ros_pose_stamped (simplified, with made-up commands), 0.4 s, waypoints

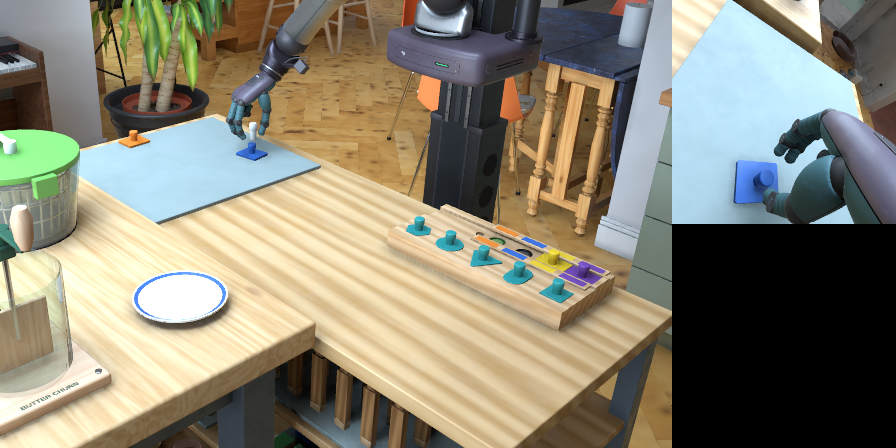R 445 -233 69, 0 1 -100, 97 -25 0, 35, tips 15 22 124, 24 72 125, 7 72 125, -10 41 66, -21 39 60. Base. Camera 1577 1157 751, -64 -62 -46, -71 70 4
pose: {position: {x: 0.4445, y: -0.2326, z: 0.0690}, orientation: {x: -0.791, y: -0.612, z: -0.002, w: 0.003}}
gripper: {position: 0.0355}
thumb: {thumb_x: 0.0152, thumb_y: 0.0216, thumb_z: 0.1243}
index: {index_x: 0.0235, index_y: 0.0721, index_z: 0.1253}
middle: {middle_x: 0.0066, middle_y: 0.0721, middle_z: 0.1249}
ring: {ring_x: -0.0098, ring_y: 0.0406, ring_z: 0.0662}
little: {little_x: -0.0214, little_y: 0.0391, little_z: 0.0598}
base: {forward: 0.0000, left: 0.0000, turn_left: 0.000}

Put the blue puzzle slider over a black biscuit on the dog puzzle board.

pose: {position: {x: 0.4445, y: -0.2326, z: 0.0670}, orientation: {x: -0.791, y: -0.612, z: -0.002, w: 0.001}}
thumb: {thumb_x: 0.0151, thumb_y: 0.0217, thumb_z: 0.1243}
index: {index_x: 0.0248, index_y: 0.0715, index_z: 0.1254}
middle: {middle_x: 0.0066, middle_y: 0.0724, middle_z: 0.1249}
ring: {ring_x: -0.0099, ring_y: 0.0407, ring_z: 0.0655}
little: {little_x: -0.0207, little_y: 0.0391, little_z: 0.0591}
base: {forward: 0.0000, left: -0.0005, turn_left: 0.000}
